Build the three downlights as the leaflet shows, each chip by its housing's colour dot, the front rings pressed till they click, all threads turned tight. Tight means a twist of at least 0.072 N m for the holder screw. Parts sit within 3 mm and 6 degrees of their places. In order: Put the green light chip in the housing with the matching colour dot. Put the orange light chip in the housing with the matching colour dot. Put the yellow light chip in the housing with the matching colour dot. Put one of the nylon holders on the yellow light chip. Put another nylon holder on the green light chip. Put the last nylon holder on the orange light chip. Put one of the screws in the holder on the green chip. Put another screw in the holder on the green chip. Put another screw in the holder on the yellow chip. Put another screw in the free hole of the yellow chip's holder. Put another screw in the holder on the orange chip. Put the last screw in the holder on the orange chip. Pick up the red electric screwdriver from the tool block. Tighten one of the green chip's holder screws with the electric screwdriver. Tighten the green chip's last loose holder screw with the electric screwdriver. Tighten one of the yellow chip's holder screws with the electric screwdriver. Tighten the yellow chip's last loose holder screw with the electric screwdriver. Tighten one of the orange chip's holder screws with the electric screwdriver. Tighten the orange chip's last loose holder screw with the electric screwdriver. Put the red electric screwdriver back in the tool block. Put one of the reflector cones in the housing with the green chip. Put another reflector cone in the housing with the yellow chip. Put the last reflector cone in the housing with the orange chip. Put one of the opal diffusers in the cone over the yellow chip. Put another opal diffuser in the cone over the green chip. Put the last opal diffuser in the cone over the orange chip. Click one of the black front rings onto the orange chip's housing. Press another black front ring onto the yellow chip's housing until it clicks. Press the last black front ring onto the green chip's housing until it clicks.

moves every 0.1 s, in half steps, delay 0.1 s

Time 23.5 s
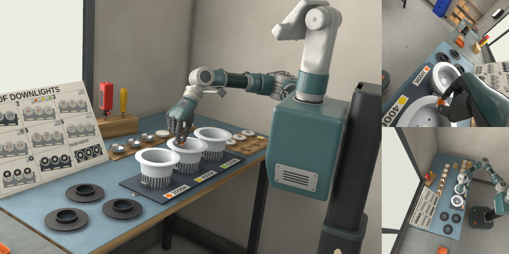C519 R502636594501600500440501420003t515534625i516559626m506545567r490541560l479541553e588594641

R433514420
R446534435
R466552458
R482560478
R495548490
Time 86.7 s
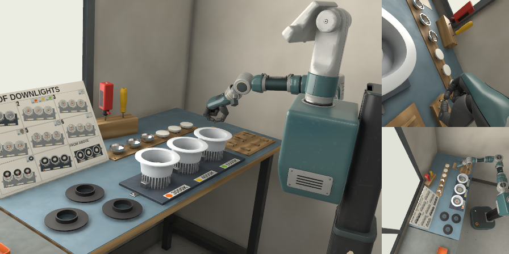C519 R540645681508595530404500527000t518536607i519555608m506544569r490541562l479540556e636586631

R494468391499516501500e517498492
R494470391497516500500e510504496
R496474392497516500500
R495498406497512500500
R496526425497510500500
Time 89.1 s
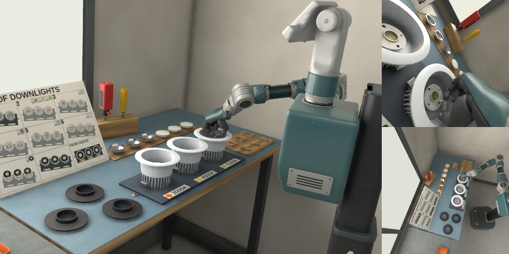C519 R539649647515596525410502544000t518536607i519555608m506544569r490541562l479540556e636587631

R501504499
R500504497
hold
hold
hold
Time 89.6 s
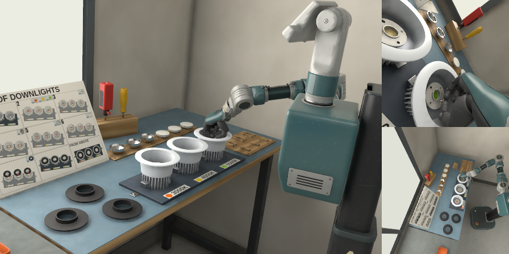C519 R539651648516596525410503544000t518536607i519555608m506544569r490541562l479540556e635587632

R503500497
R503502497
hold
R500500497
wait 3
R500500497
R500502497t500502499i500498500
Rt500501500i500499500
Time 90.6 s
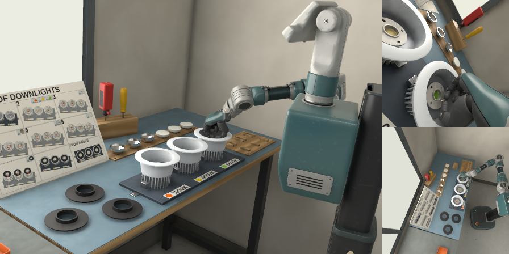C519 R539651648516596525410503544000t518536607i519555608m506544569r490541562l479540556e635587632

R502502496t500499500i500501500
R500498494t500498500i500502499
R499496493t500497500i500503500
R497494494t500497500i499504500
Ri499505500m500500502r500500502l500500502
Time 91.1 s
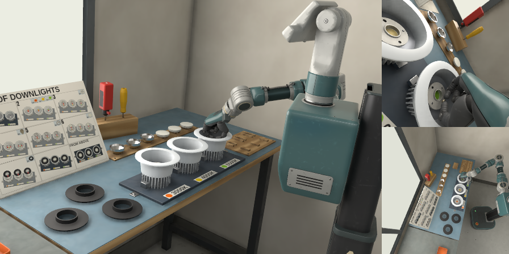C519 R539652647516596525410503544001t517534607i519556608m506544569r490541562l479540556e635587632

Rr500499503l500499502
Rm500500502l500499503
Rm500500502r500500502
R500486497m500500502
R499462496m500500502r500500501
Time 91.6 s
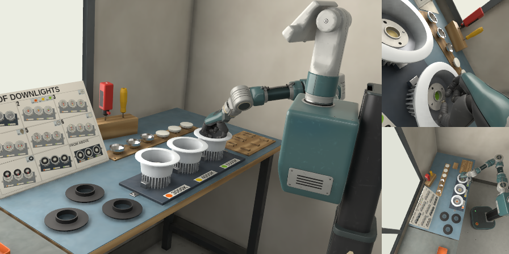C519 R539651647516596525410503544005t517532607i518561608m507543572r490540565l478539559e635587632

R501442507500502500500t500498500i500502500
R506432530499506501500
R512454563497510503500t500499500
R515494590496514504500
R518528605496518504500m500500501
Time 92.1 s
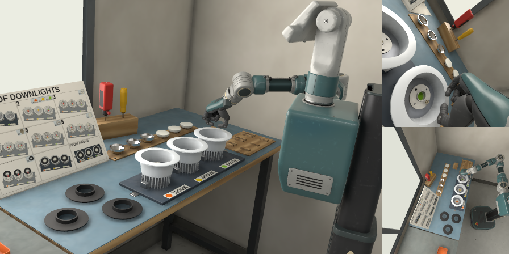C519 R539640653516596523412503548007t517531607i518563608m507543574r490540566l478539559e637586631

R520540610497518506500
R518538608497518506500
R518538608497518506500
R518538608498520507500
R520540610498520507500
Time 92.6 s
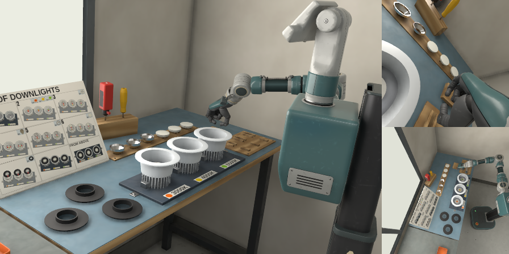C519 R544649680515597517420502560007t517531607i518563608m507543574r490540566l478539559e634587632

R521540608497518506500
R520540610497518506500
R516536597498516504500
R514534577498514504500
R508524547500508503500
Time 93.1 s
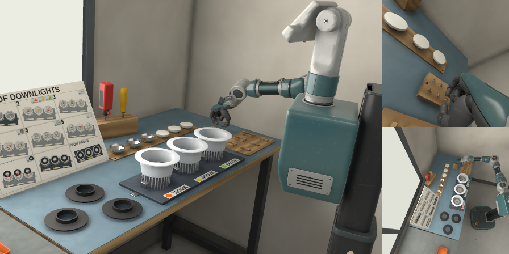C519 R548659708513599511431501572007t517531607i518563608m507543574r490540566l478539559e624591636

R505512520501504501500
hold
hold
hold
hold
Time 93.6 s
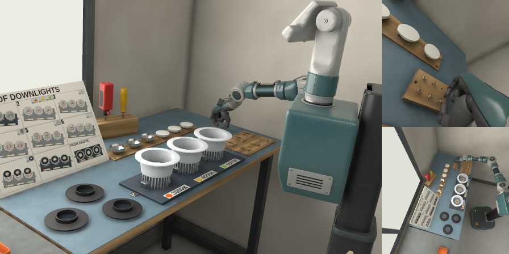C519 R549663715512599510434500575007t517531607i518563608m507543574r490540566l478539559e620593637

hold
hold
R500496494
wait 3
R499506499
R496512498
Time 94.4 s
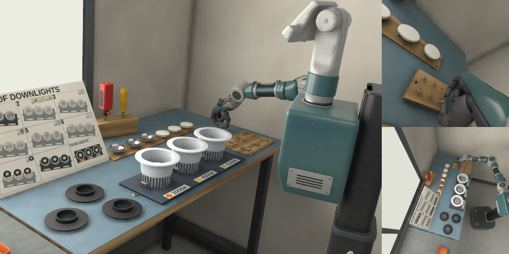C519 R549662714512599510434500575007t517531607i518563608m507543574r490540566l478539559e619593637

R496514498
R499508496
R502504496
hold
R500498497
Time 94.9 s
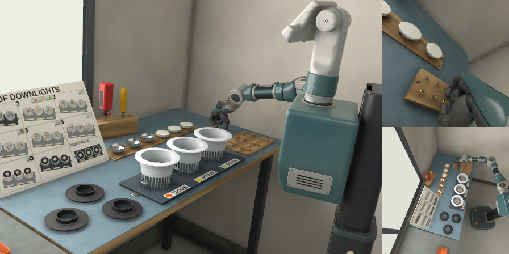C519 R549665714512599510434500575007t517531607i518563608m507543574r490540566l478539559e618594637

Rt500503500i500497500
Rt500505500i500495500
Ri500495500
Ri501495500
Ri501495500
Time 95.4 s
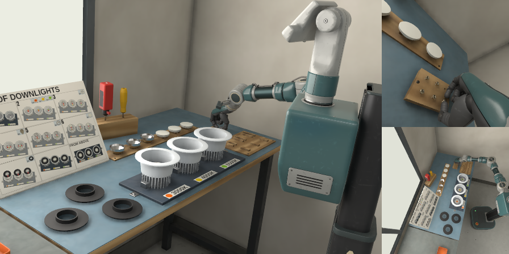C519 R549665715512599510434500575000t518536607i518558608m507543574r490540566l478539559e618594637

Rt500501500i501495500
Rt500502500i500495500
Rt500499499i500499499
Rt500500498i500498498m500500498r500500499l501500499
Rm500500497r500500497l501501498
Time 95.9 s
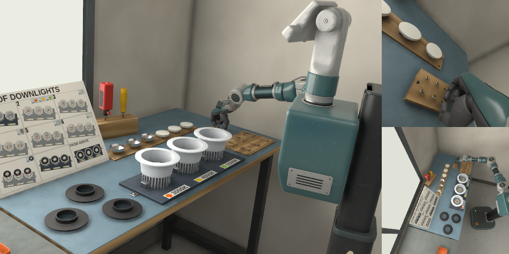C519 R549665715512599510434500575000t517535606i519554608m507543574r490540565l479539559e618594637

Rt500503499i500498499m500500497
Rm500500497l500500498
Rr500501498l500500498
Rt500502499
R500494497m500500499
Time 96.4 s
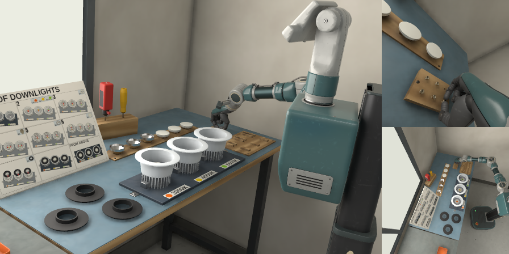C519 R549665715512599510434500575000t517535606i519554608m507544570r490541562l479540556e618594637

R502484496
R500470489
R497454476
R492448450499500501500
R486450417497500503500
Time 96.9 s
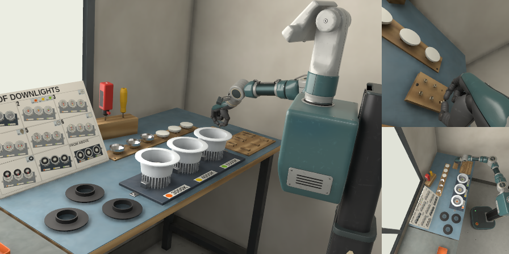C519 R548659712512599510434500575000t517535606i519554608m507544569r490541561l479540556e621593637

R482456395496502504500
R479460386496502504500
R478462387494500505500
R479462389496500504500
R479460389496500504500
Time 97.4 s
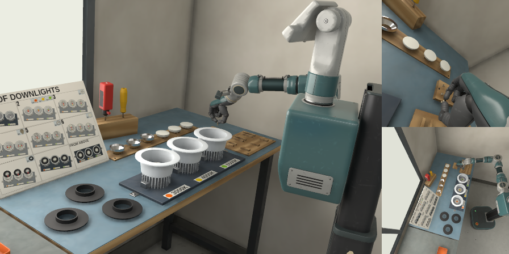C519 R543648686508599507434500575000t517535606i519554608m507544569r490541561l479540556e631587633

R478460387496502504500
R479460389494502505500
R479462389
R480466387494500503500
R479476386494500503500
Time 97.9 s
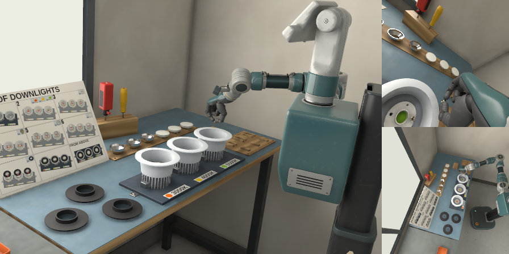C519 R537639659504600505435499576000t517535606i519554608m507544569r490541561l479540556e635585631

R481498400496500504500
R486528426496500504500
R492552456
R498562477
R499548490
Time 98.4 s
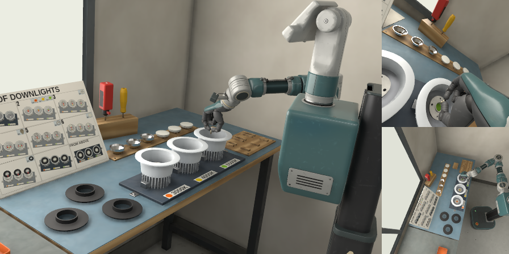C519 R533645640501600501436500576000t517535606i519554608m507544569r490541561l479540556e631587633

R502524496
R500504497
hold
hold
R499506496499500499500
R496512496496500496500
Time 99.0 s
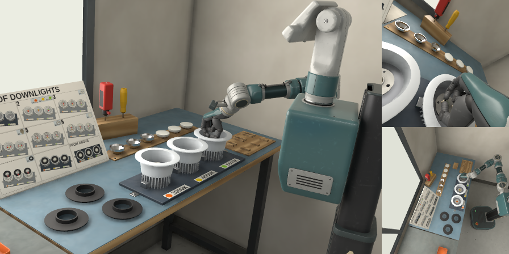C519 R533649639502600501435500576000t517535606i519554608m507544569r490541561l479540556e630587634

R496512496
R497506497
R502504496
R502502496
hold
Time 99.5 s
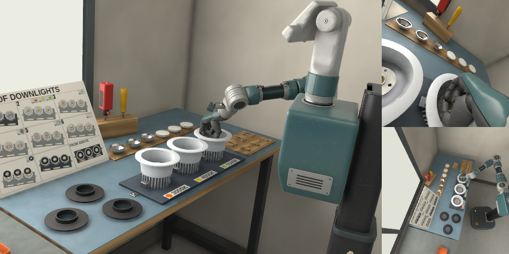C519 R533651639503600499435503576000t517535606i519554608m507544569r490541561l479540556e629588634

R500500497
hold
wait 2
R501500499
R501502499
hold
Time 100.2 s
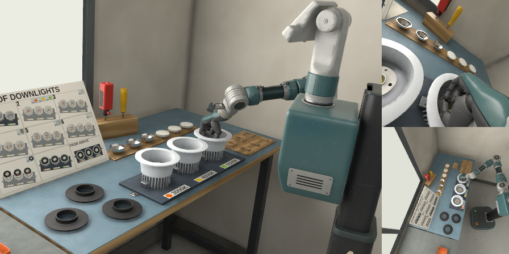C519 R533651639503600499435503576000t517535606i519554608m507544569r490541561l479540556e629588634

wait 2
R500500497
R500502497t501502499
Rt500501500i500499500
R501502499t500499500i500501500
R501500499t500499500i500502500
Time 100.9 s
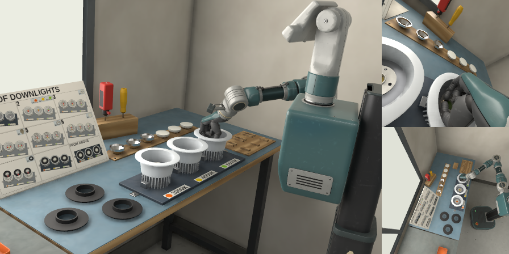C519 R533652639503600499435503576000t517535606i519554608m507544569r490541561l479540556e629588634

Rt500498500i500503500
Rt500497500i500504500
Rt500497500i499504500
Rt500496500i499505500
Ri499506501
Rt500496501
Rt500495501i499507502
R500496500t499495502
R501494501t499494502i498508502
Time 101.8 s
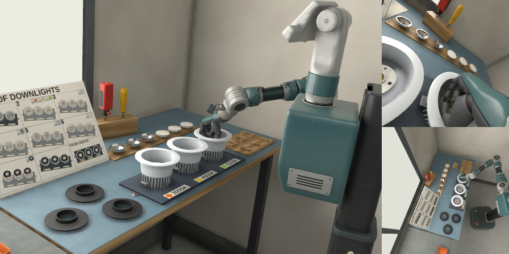C519 R533652639503600499435503576002t518533605i519557607m507544569r490541561l479540556e629588634

R501494501
R500494500i499507502
Rt500495501
Rt500500501i499503500m499500505r500499505l500499504
Rt501500500i500499499m499500504r500499504l500499503
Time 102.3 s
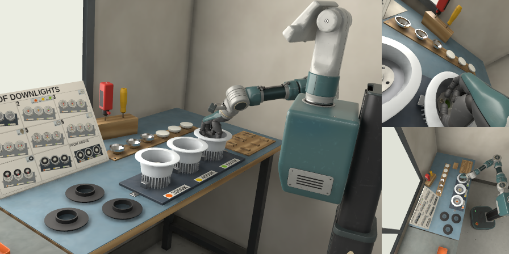C519 R534652639503600499436502577006t517531606i518560608m507544570r490541562l479540556e630588634

R497486497t501500499m500500501r500500501l500500501
R499464499t501500499m500500498l500501498
R501438504500498500500l500501499
R502414514501494499500i500501500m500500501r499500500
R504426540506486497500i500503500m500500502r499500502l500500502e519498496
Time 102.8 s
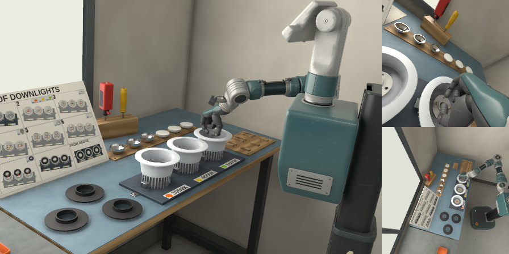C519 R533641641503600500434502575005t518531606i518560607m506543571r490541563l478540557e631586633

R504470572510474496500l500499502
R506516598512466495500m500500502r500500502l500500501
R508536606512464495500l501500501
R507540605513464496500l501500501
R507540602514464498500
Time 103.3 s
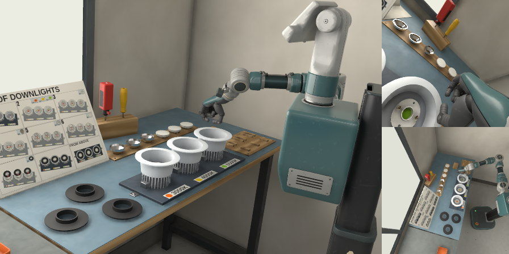C519 R534641662506599508418500558007t518531606i518563608m506543574r490541566l479540559e634586632

R506542604514464498500
R507540605516464496500
R507542605514464495500
R509540604514464495500
R509540604516464496500
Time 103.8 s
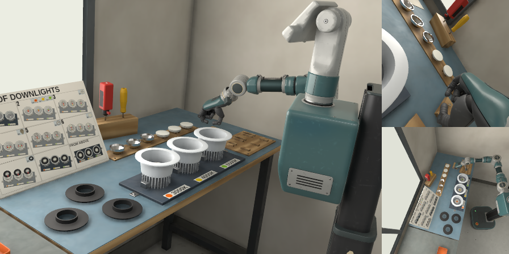C519 R536651689505598521405499530007t518531606i518563608m506543574r490541566l479539560e629588634

R509540604516464496500
R506538592513466496500
R506534571511474498500
R505524544509482498500
R505510517
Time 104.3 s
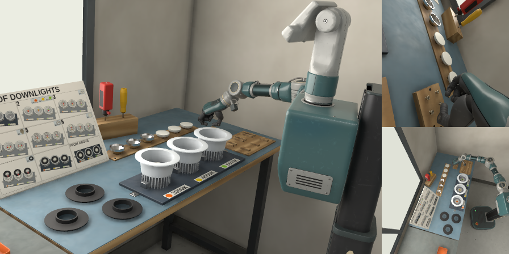C519 R537662713501595532400500502007t518531606i518563608m506543574r490541566l479539560e612597638

R501500501
hold
hold
R500504494
R499510493
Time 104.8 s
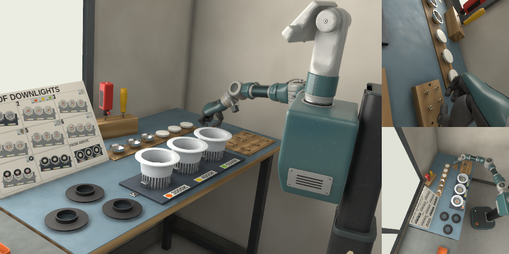C519 R537662714501595532400500501007t518531606i518563608m506543574r490541566l479539560e612598638

R499512493
R499508496
R500504497
hold
hold
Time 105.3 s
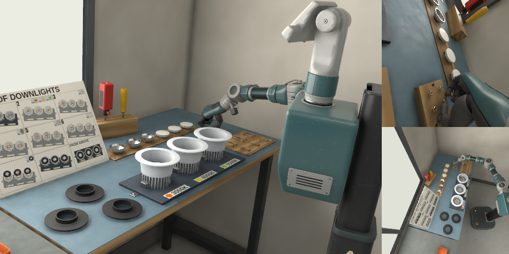C519 R537665713501595532400501501007t518531606i518563608m506543574r490541566l479539560e611599638

Rt500502500i500498500
Rt500504500i500495500
hold
Rt500503500i501495500
Rt500502500i501495500
Ri501495500
Rt500502500i500495500
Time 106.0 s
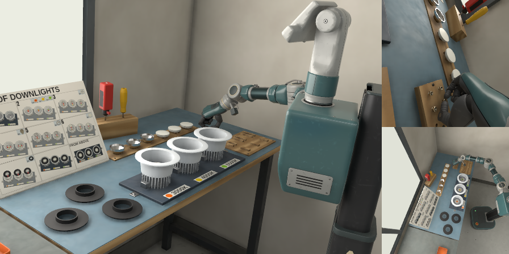C519 R537665713501595532400501501000t518536606i519556608m506543574r490541566l479539560e611599638

Rt500499499i500499499l500500499
Rt500500499m500500498r500500498l500500498
Rm500500497r500500497l500500497
Rt500503499i500498499
Ri500498500m500500497r500500498
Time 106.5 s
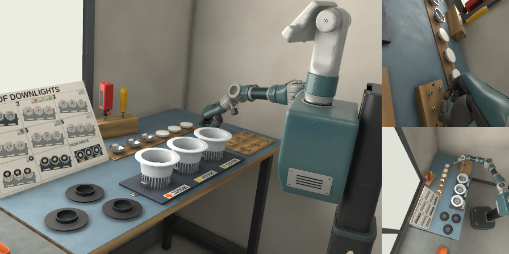C519 R537665713501595532400501501000t518535606i519554607m506543572r490541564l479539557e611599638

Rr500500498l500501499
hold
R500492497
R502484496e496492501
R502466496
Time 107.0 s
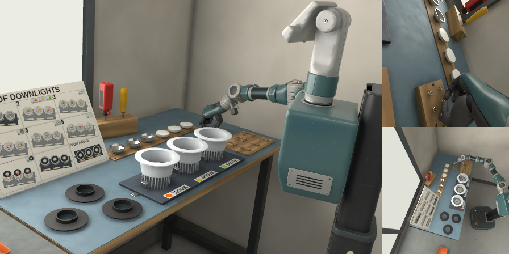C519 R537665713501595532400501501000t517535606i519554608m506543570r490541562l478540556e611599638

R502444496
R498424489
R497408476500502500500
R489418450500506500500
R483444420499510501500
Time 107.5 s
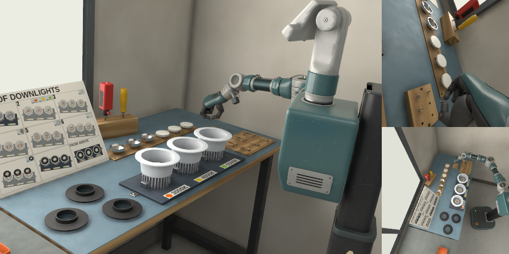C519 R536651712501595532400500501000t517535606i519554608m506543570r490541562l478540556e615593638

R477472396499514501500
R476484386499514501500
R475488384497514500500
R473490386497514500500
R473490386497514500500
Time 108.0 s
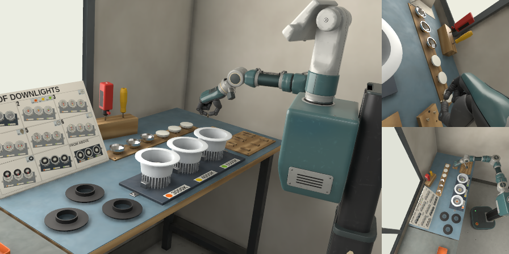C519 R531642688504595532401500512000t517535606i519554608m506543570r490541562l478540556e627588635

R473488386497514500500
R475486387499514501500
R475488387499516501500
R475490387497516500500
R475490387497514500500
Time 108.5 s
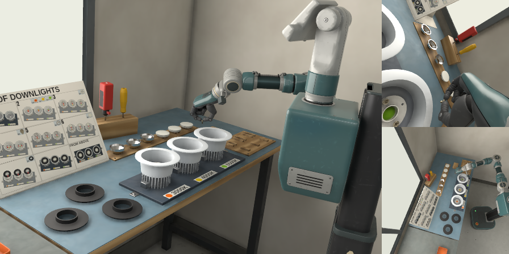C519 R525639660507595530403499524000t517535606i519554608m506543570r490541562l478540556e628588635

R475490387499514499500
R475488387499514499500
R473488389497514500500e430518516
R475492387499514501500e417512511
R477506399500512500500
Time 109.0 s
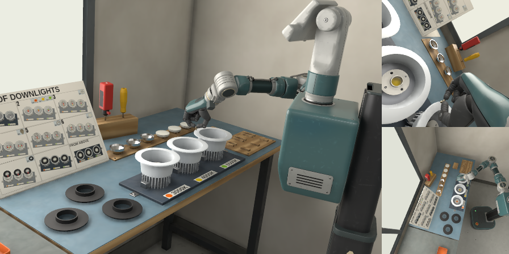C519 R518637629511596527407500537000t517535606i519554608m506543570r490541562l478540556e610593638

R482532419499510499500
R489550447499506499500
R497556473500504500500
R500544489
R502524496
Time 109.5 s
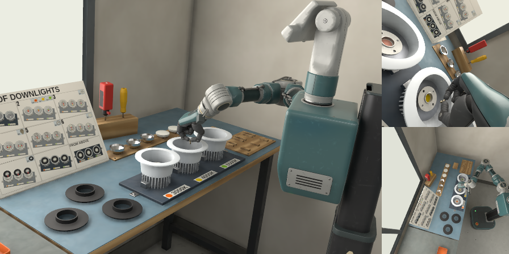C519 R514645615513596527410500543000t517535606i519554608m506543570r490541562l478540556e599598639

hold
hold
R500498497
hold
R504504502
R507510505
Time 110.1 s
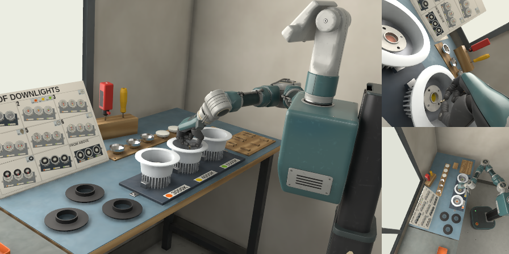C519 R514648615513596527410500543000t517535606i519554608m506543570r490541562l478540556e599599639

R507512505
R503508500
R501504499
R500504497
hold
